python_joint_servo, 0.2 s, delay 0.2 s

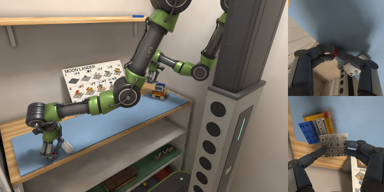R joints -23 9 98 -41 -105 -97, 504 -112 141, 0 1 -100, -33 95 1, 44, tips 0 -31 129, 12 30 131, -12 30 131. L joints 63 18 66 28 -96 68, 325 634 16, -11 13 -98, 64 -75 -17, 5, tips 0 12 128, 12 -11 130, -12 -10 130. Torso joints 725. Base. Camera -396 727 626, 69 -58 -44, -63 -77 3
right.servo_j([-0.407, 0.155, 1.710, -0.718, -1.839, -1.700])
right.gripper.move(0.044)
right.move_thumb(0.000, -0.031, 0.129)
right.move_index(0.012, 0.030, 0.131)
right.move_middle(-0.012, 0.030, 0.131)
left.servo_j([1.098, 0.314, 1.156, 0.486, -1.669, 1.182])
left.gripper.move(0.005)
left.move_thumb(0.000, 0.012, 0.128)
left.move_index(0.012, -0.011, 0.130)
left.move_middle(-0.012, -0.010, 0.130)
torso.move(0.725)
base.move(0.000, 0.000, 0.000)

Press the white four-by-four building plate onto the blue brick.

right.servo_j([-0.278, 0.056, 1.794, -0.693, -1.687, -1.880])
right.gripper.move(0.029)
right.move_thumb(0.000, -0.023, 0.127)
right.move_index(0.012, 0.025, 0.129)
right.move_middle(-0.012, 0.024, 0.129)
left.servo_j([1.098, 0.317, 1.150, 0.485, -1.667, 1.181])
left.gripper.move(0.000)
left.move_thumb(0.000, 0.009, 0.127)
left.move_index(0.012, -0.006, 0.128)
left.move_middle(-0.012, -0.005, 0.127)
